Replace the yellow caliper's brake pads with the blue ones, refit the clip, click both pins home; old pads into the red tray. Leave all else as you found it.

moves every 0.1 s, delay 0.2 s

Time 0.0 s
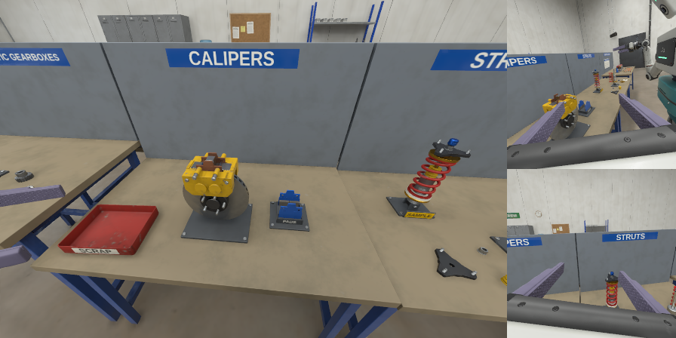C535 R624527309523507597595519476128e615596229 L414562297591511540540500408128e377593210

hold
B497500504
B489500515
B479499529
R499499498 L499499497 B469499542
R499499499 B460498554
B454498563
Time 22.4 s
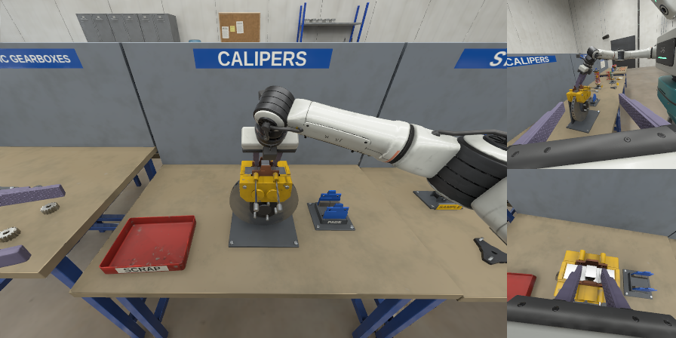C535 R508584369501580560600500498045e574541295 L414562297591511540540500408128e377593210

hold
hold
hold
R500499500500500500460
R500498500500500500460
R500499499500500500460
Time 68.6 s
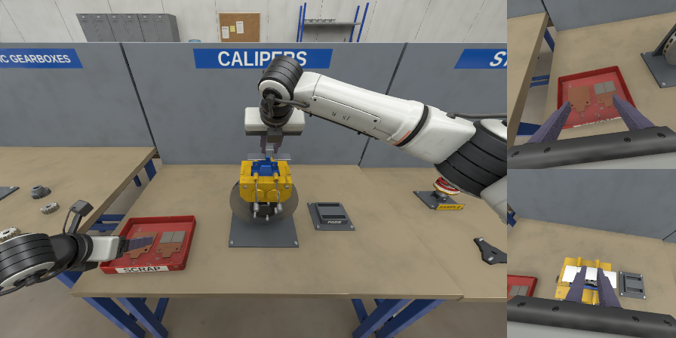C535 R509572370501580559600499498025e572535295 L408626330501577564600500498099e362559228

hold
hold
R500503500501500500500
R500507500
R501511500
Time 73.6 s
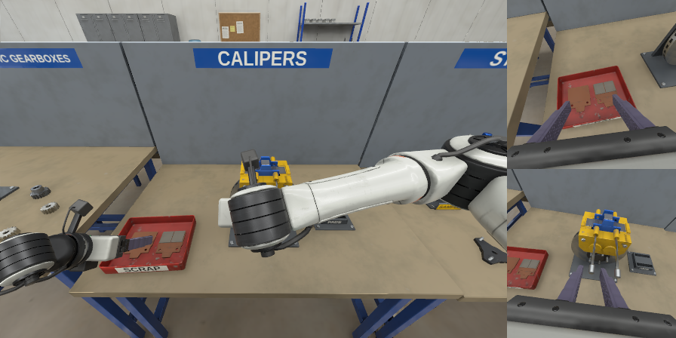C535 R500593328501572569600500499040e573540296 L408626330501577564600500498099e362559228

hold
hold
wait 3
R500498500499500500500
R499496500497500501500
R499494502495500501500
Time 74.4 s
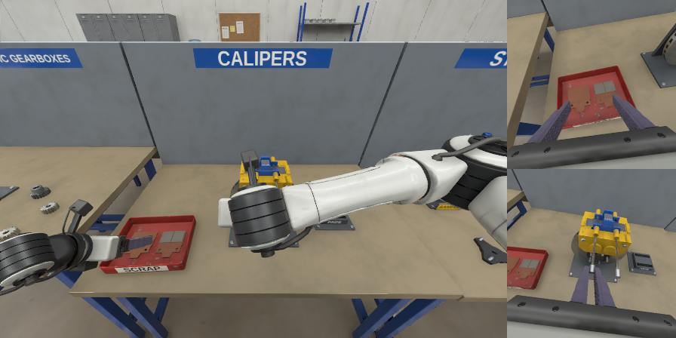C535 R500593327501573569600499499013e573540296 L408626330501577564600500498099e362559228

R500494503495500500500
R500496506
R500499509
R500500512
R500500514
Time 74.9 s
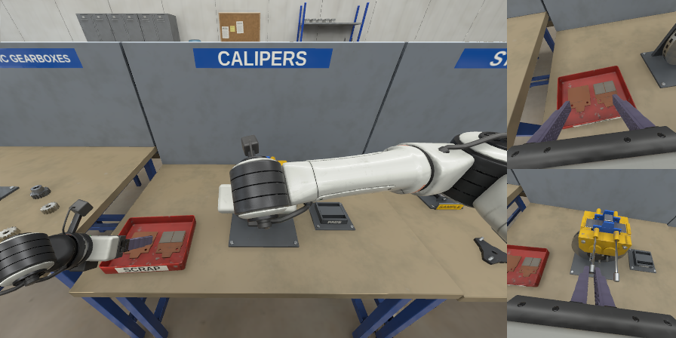C535 R500591330501577564600500498013e574539295 L408626330501577564600500498099e362559228

R500500516
R500500518
R500500520
R501500524
R501500526
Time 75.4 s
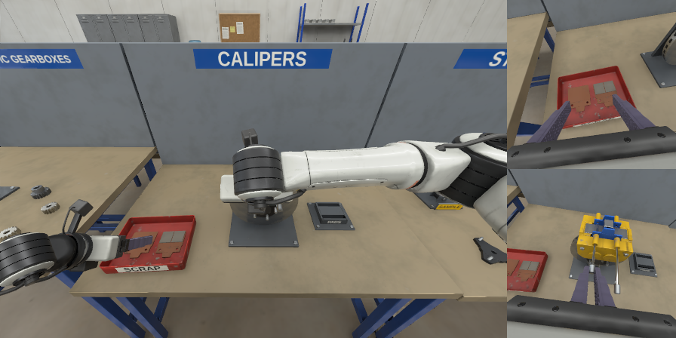C535 R500591338501578563600500499013e574539296 L408625330501576565600500498099e362559229

R501500525
R501499523
R501500522
R501500521
R501500520
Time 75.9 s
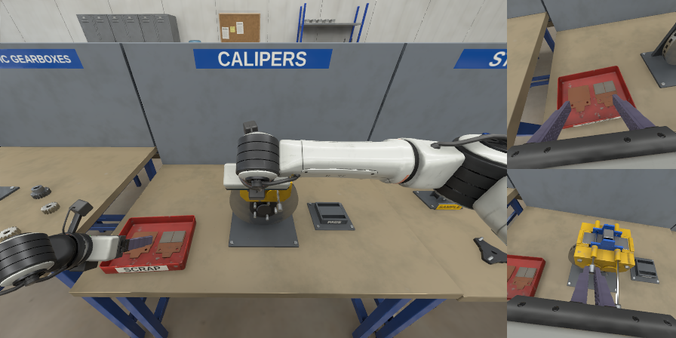C535 R500591347501578563600500499013e574540296 L408626330501576564600500498099e362559229

R501499518
R500499515
R500499514
hold
hold
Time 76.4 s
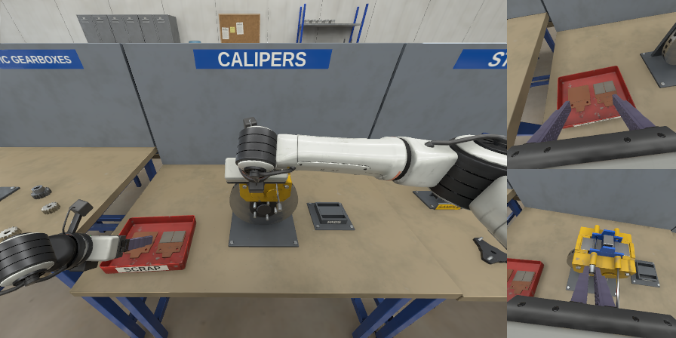C535 R500591351501578562600500499013e573540297 L408625330501576565600500498099e362559229

R501499510
R501499507
R500499504e501498500
R500499501e500498500
R500499500e500499500
R500499500502500500500e500500500
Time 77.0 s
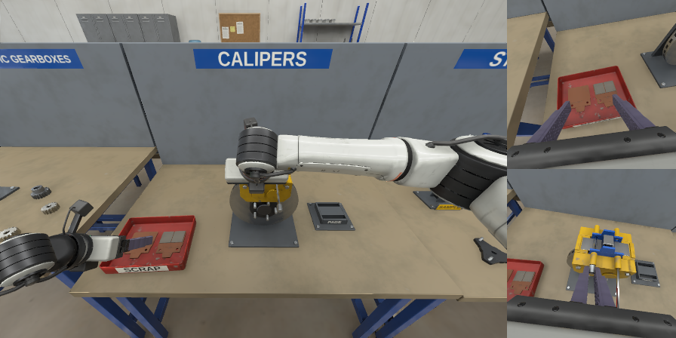C535 R500592350501578563600500498013e574541296 L408627330501576564600500498099e362559228

Re500499500
hold
R500498500501500500527
hold
hold
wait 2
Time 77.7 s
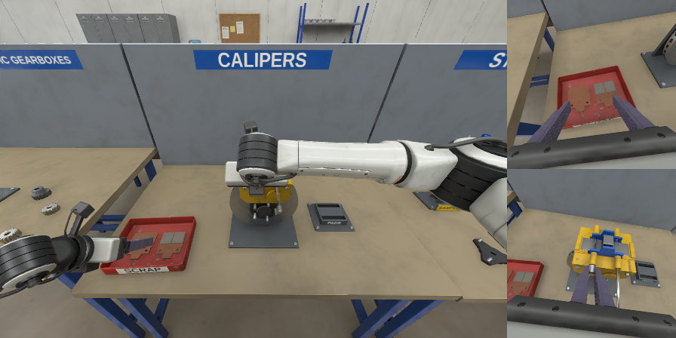C535 R500593350501577564600500498013e574541295 L408627330501577564600500498099e362559228

hold
hold
hold
hold
hold
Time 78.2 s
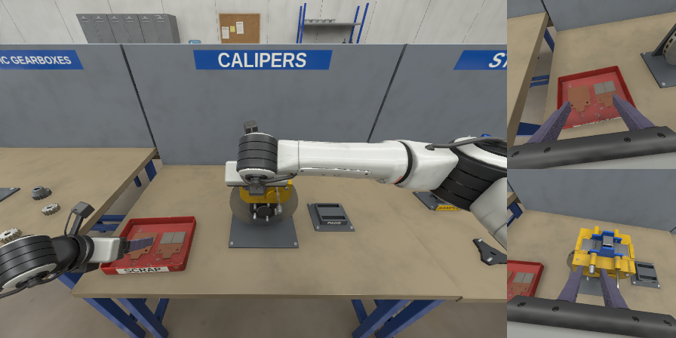C535 R500592350501577564600500498040e574541295 L408627330501577564600500498099e362559228

R500497498
R500491497
R501483494
R502477490
R507480483
R513486477499500500500
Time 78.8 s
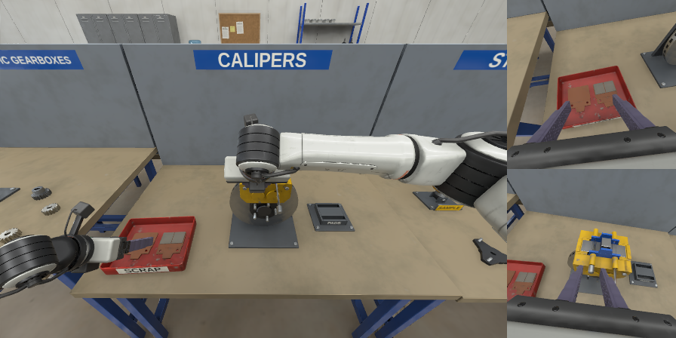C535 R501585347501577564600500498040e575538295 L408627330501577564600500498099e362559228

R520493471498500500500
R524499467498500500500
R523504469
R519508474
R513514484502501499500
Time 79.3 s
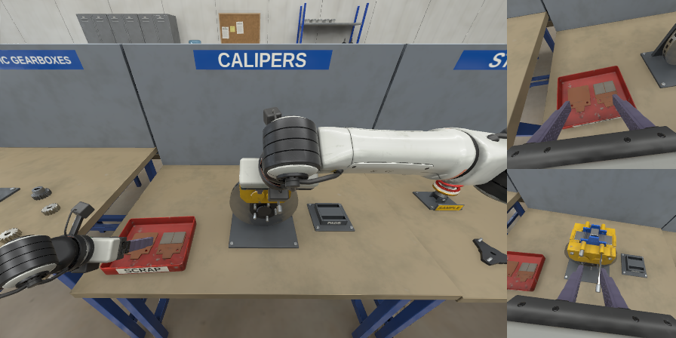C535 R511582331500578563600501499040e586536292 L408627330501577564600500498099e362559228

R507520492504501499500
R503522498504500500500
R501521501504500500500e502508500
R500515501503500500500e499505501
R499509501502500500500
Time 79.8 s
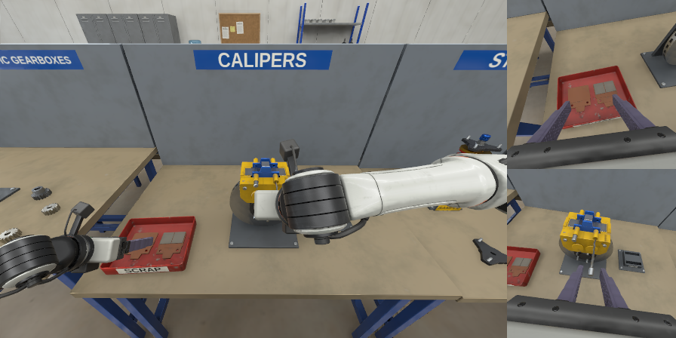C535 R515591327501573568600500498040e589540291 L408627330501577564600500498099e362559228

R500505500501500500500
hold
hold
hold
R501500501500500500461
hold
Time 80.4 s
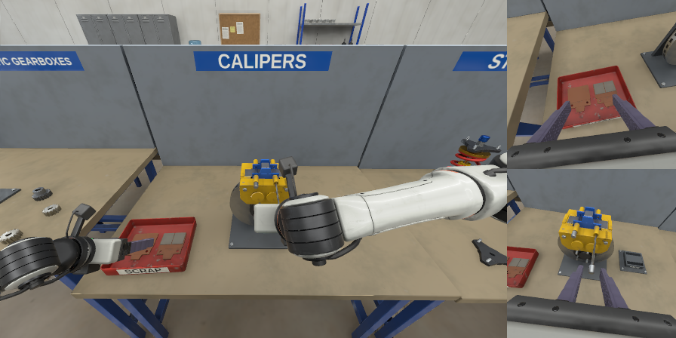C535 R515596327501572570600500498040e589544291 L408628330501577564600500498099e362560228

R500499501
hold
R500500500
hold
hold
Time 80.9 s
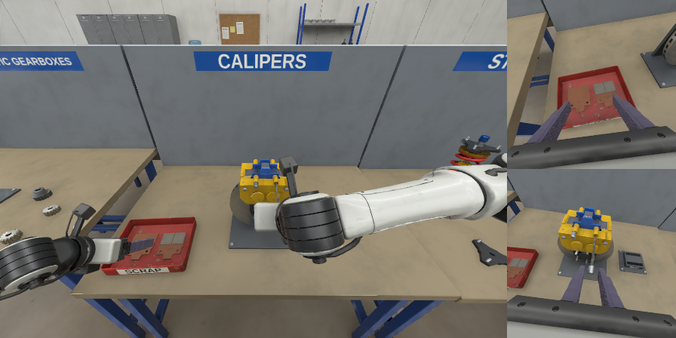C535 R515595327501572570600500498013e589544291 L408628330501577564600500498099e362560228

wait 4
R500498500498500500500
R500496500496500500500
R500495501495500500500
R500495502495500500500
R500497506
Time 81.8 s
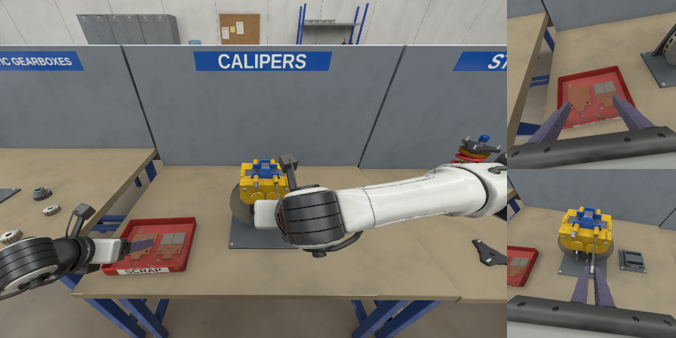C535 R515594327501575567600500499013e589543291 L408628330501577564600500498099e362560228

R500499510
R500500513
R500500514
R500500515
R500499517
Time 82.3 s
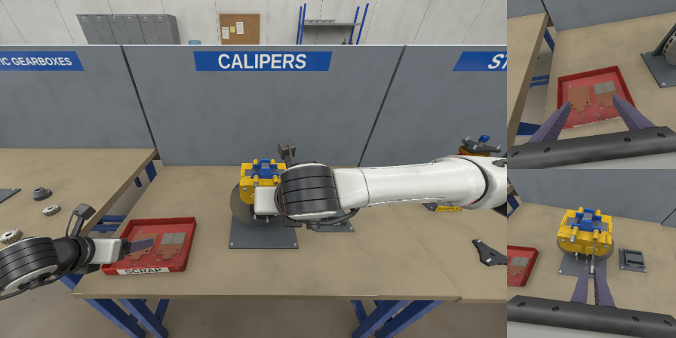C535 R515594332501577564600500498013e590542290 L408628330501577564600500498099e362560228

R500499522
R500499524502500500500
R501499529
R501499527
R501499525
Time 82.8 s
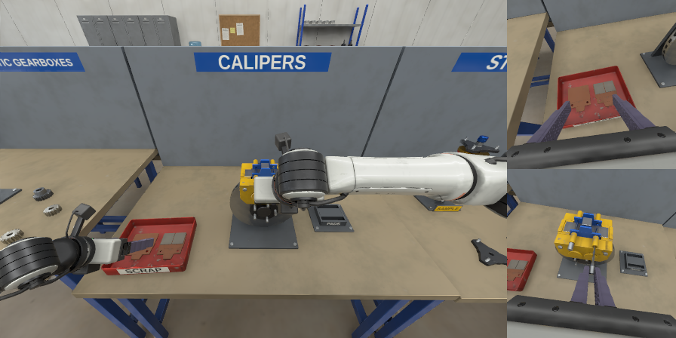C535 R515594340501578563600500499013e589543291 L408628330501576565600500498099e362560229

R500499525
R500499524
R501499522
R501499520e497498501
R500499517e497498501
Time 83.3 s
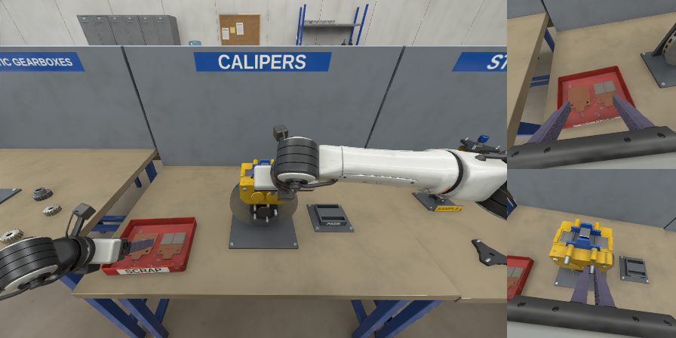C535 R515594349501578563600500499013e588543292 L408628330501576564600500498099e362560229

R500499513e500498500
hold
hold
hold
R500499510
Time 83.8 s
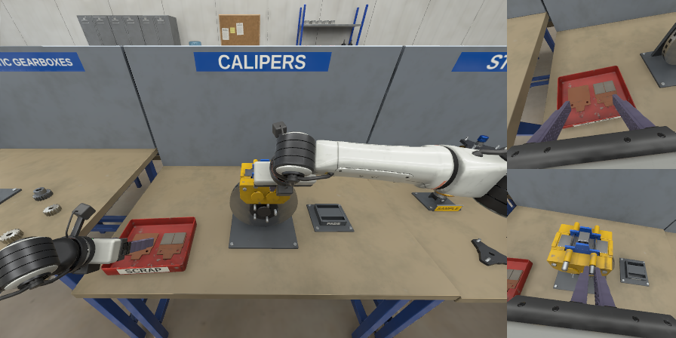C535 R515594351501578562600499499013e587542292 L408628330501576565600500498099e362560229

R500499506
R500499503
R500499501
R500499500
hold
hold
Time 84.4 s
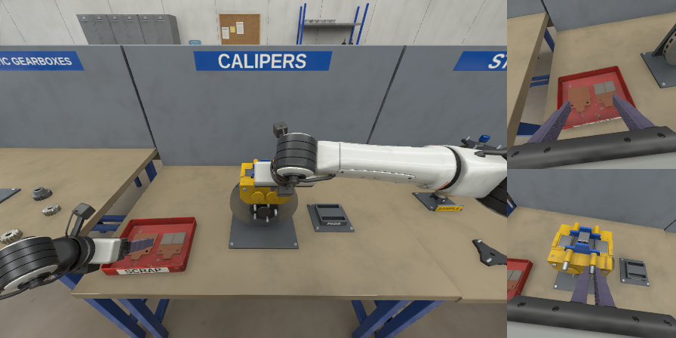C535 R515593350501578563600500499013e588542291 L408628330501577564600500498099e362560228

R500500500501500500527
hold
hold
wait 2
R500500500501500500500
hold
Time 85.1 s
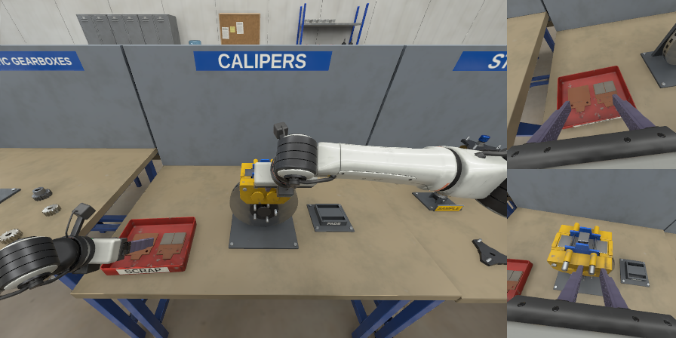C535 R515593350501577564600500499040e588542291 L408628330501577564600500498099e362560228

hold
R500495498
R500490495
R501481489
R504473483
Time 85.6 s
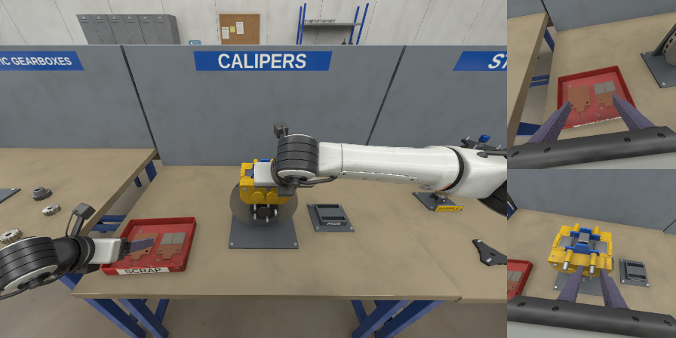C535 R515591349501577564600500499040e588541291 L408628330501577564600500498099e362560228

R510469476
R517469471
R519473472
R517479476
R511486483
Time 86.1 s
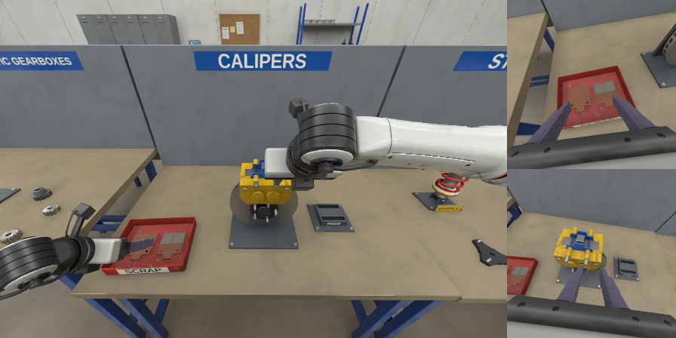C535 R522575336500576565600500499040e596534287 L408628330501577564600500498099e362560228

R506492490
R503497496
hold
hold
R500500500
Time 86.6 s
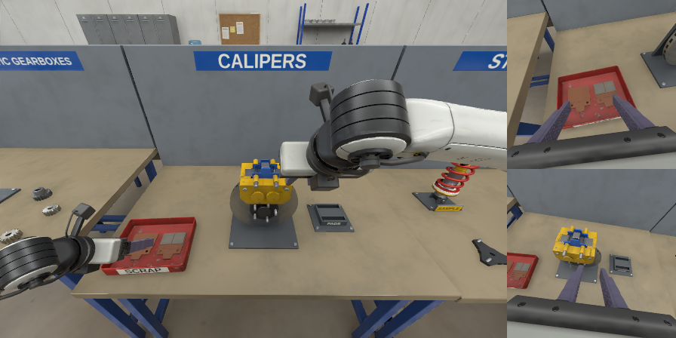C535 R525571331501577564600500499040e599532284 L408628330501577564600500498099e362560228

hold
hold
hold
hold
hold
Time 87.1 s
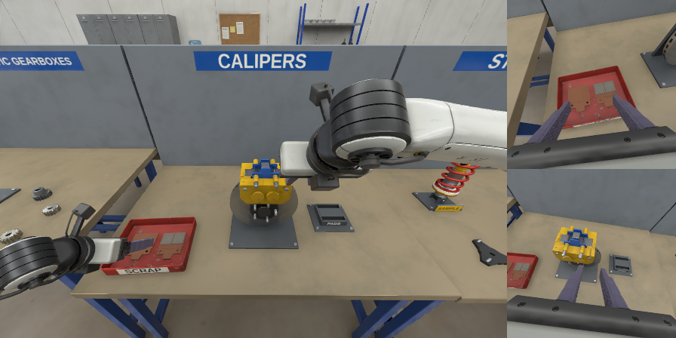C535 R525571331501577564600500499040e599531284 L408628330501577564600500498099e362560228

hold
hold
hold
hold
hold
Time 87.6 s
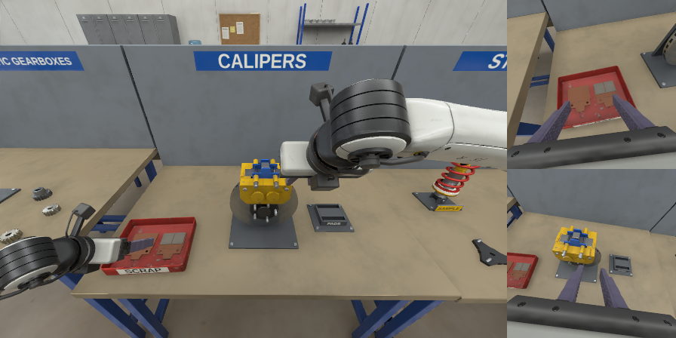C535 R525571331501577564600500499040e599531284 L408628330501577564600500498099e362560228

done
